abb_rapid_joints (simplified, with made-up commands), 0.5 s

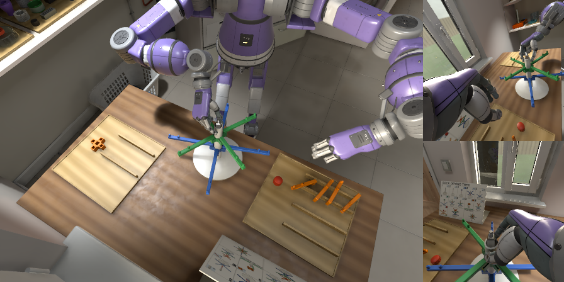R joints 81 50 -72 133 31 -77 111, 469 -67 233, 19 50 -84, 94 -34 0, 17, tips 15 24 125, 15 66 125, 7 45 63, -10 43 56. L joints 119 48 -99 60 139 -75 -53, 565 242 317, -16 -20 -97, -46 88 -11, 24, tips 15 -28 124, 24 -66 125, 6 -66 125, -10 -40 66. Torso joints 480. Base. Camera 930 -16 918, -51 -8 -86, -14 99 -1
T_ROB_R: MoveAbsJ [81.4,50.5,-71.7,132.9,31.4,-76.7,111.2], v10, fine, tool0;
T_ROB_R: g_MoveTo 16.6;
T_ROB_R: Set_thumb [15.2,23.7,124.6];
T_ROB_R: Set_index [15.0,66.1,125.5];
T_ROB_R: Set_middle [6.9,44.5,63.2];
T_ROB_R: Set_ring [-9.9,43.1,55.8];
T_ROB_L: MoveAbsJ [119.0,48.3,-99.0,59.6,138.8,-74.9,-52.7], v10, fine, tool0;
T_ROB_L: g_MoveTo 23.6;
T_ROB_L: Set_thumb [15.0,-27.7,124.2];
T_ROB_L: Set_index [23.7,-66.1,125.4];
T_ROB_L: Set_middle [6.2,-66.5,125.2];
T_ROB_L: Set_ring [-10.0,-40.0,66.1];
Set_torso [479.6];
Set_base [0.0,0.0,0.0];

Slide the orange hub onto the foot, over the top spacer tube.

T_ROB_R: MoveAbsJ [81.3,50.4,-71.8,132.9,31.3,-76.7,111.2], v10, fine, tool0;
T_ROB_R: g_MoveTo 27.6;
T_ROB_R: Set_thumb [15.1,17.1,124.6];
T_ROB_R: Set_index [15.0,75.8,125.5];
T_ROB_R: Set_middle [5.9,43.1,72.4];
T_ROB_R: Set_ring [-9.8,40.2,63.9];
T_ROB_L: g_MoveTo 24.0;
T_ROB_L: Set_thumb [14.9,-27.7,124.2];
T_ROB_L: Set_index [23.7,-66.2,125.4];
T_ROB_L: Set_ring [-10.1,-40.8,65.8];
